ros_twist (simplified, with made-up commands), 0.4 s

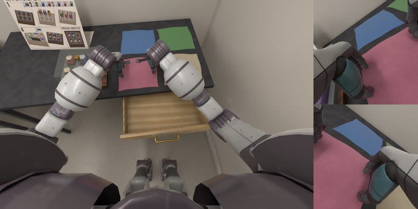R 646 27 879, 0 0 -100, 99 13 0, 55, tips 21 20 153, 30 96 155, 5 96 154. L 619 224 878, 0 -1 -100, -99 -13 0, 56, tips 22 -20 153, 30 -96 155, 5 -96 155. Base. Head 0 66. Camera 92 0 1522, 41 0 -91, 0 -100 0

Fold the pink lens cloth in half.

right_twist: {linear: {x: 0.000, y: 0.000, z: -0.010}, angular: {x: 0.00, y: 0.00, z: 0.00}}
right_gripper: {position: 0.055}
right_thumb: {thumb_x: 0.000, thumb_y: 0.000, thumb_z: 0.000}
right_index: {index_x: 0.000, index_y: 0.000, index_z: 0.000}
right_middle: {middle_x: 0.000, middle_y: 0.000, middle_z: 0.000}
left_twist: {linear: {x: 0.000, y: 0.001, z: -0.009}, angular: {x: 0.00, y: 0.00, z: 0.00}}
left_gripper: {position: 0.056}
left_thumb: {thumb_x: 0.000, thumb_y: 0.000, thumb_z: 0.000}
left_index: {index_x: 0.000, index_y: 0.000, index_z: 0.000}
left_middle: {middle_x: 0.000, middle_y: 0.000, middle_z: 0.000}
cmd_vel: {linear: {x: 0.000, y: 0.000}, angular: {z: 0.000}}
head: {pan: 0.00, tilt: 0.00}
